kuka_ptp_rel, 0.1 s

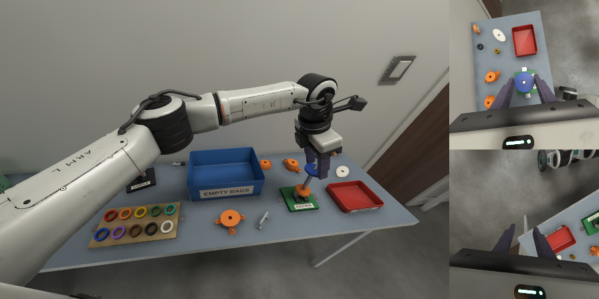R joints 123 78 -117 87 -84 96 -150, 421 -520 178, 0 0 -100, 38 93 0, 49. L joints 93 -9 -85 55 -87 72 -6, 532 -186 181, 13 -38 -92, -94 -33 0, 55. Torso joints 346. Base. Head 13 40. Camera 153 19 524, 75 17 -64, 23 -97 0

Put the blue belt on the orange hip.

L: PTP_REL {A1 -1.42, A2 0.19, A3 -0.91, A4 0.37, A5 -0.79, A6 -1.36, A7 0.06}
L: GRIP(44.5)
